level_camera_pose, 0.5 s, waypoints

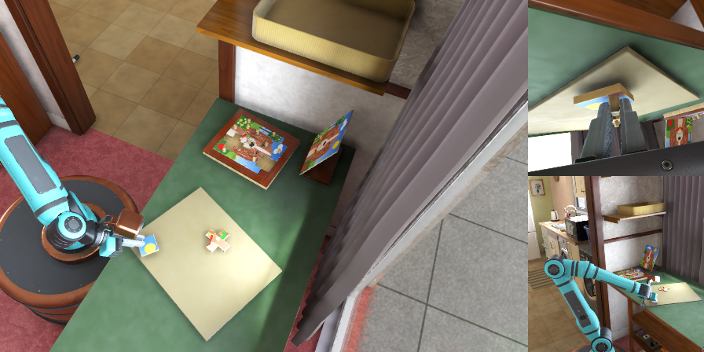R -292 1197 498, 74 65 16, -22 1 98, 10. Camera 1239, 7 84 53, 100 -8 0
R427799375574565516478501598010

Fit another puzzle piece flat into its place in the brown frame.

R438786384575565505493500600000
